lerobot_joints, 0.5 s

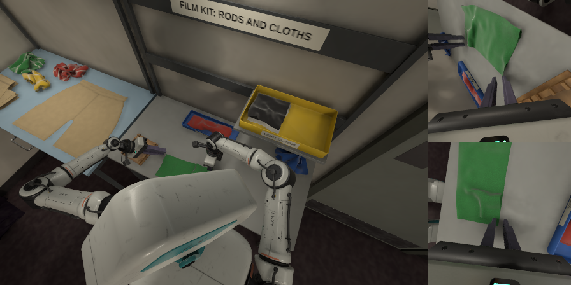R joints 102 -11 -120 71 119 -62 -26, 420 116 26, -7 8 -99, 99 13 -6, 20. L joints 107 108 -129 111 -59 43 -158, 381 389 33, 48 -53 -70, -46 52 -72, 16. Torso joints 327. Base. Camera 79 -79 973, 44 22 -87, 44 -90 -1
{"right_j1.pos": 101.9, "right_j2.pos": -11.3, "right_j3.pos": -119.5, "right_j4.pos": 71.3, "right_j5.pos": 119.1, "right_j6.pos": -61.8, "right_j7.pos": -25.8, "right_grip.pos": 16, "left_j1.pos": 107.4, "left_j2.pos": 108.5, "left_j3.pos": -129.2, "left_j4.pos": 110.9, "left_j5.pos": -59.2, "left_j6.pos": 42.7, "left_j7.pos": -157.6, "left_grip.pos": 12, "t1.pos": 327.1, "forward.pos": 0.0, "left.pos": 0.0, "turn_left.pos": 0.0}

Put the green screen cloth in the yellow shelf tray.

{"right_j1.pos": 107.2, "right_j2.pos": -8.8, "right_j3.pos": -119.1, "right_j4.pos": 77.7, "right_j5.pos": 116.2, "right_j6.pos": -58.6, "right_j7.pos": -21.7, "right_grip.pos": 18, "left_j1.pos": 105.3, "left_j2.pos": 107.1, "left_j3.pos": -120.1, "left_j4.pos": 112.9, "left_j5.pos": -65.3, "left_j6.pos": 48.2, "left_j7.pos": -146.3, "left_grip.pos": 15, "t1.pos": 326.4, "forward.pos": -0.1, "left.pos": 0.0, "turn_left.pos": 0.0}
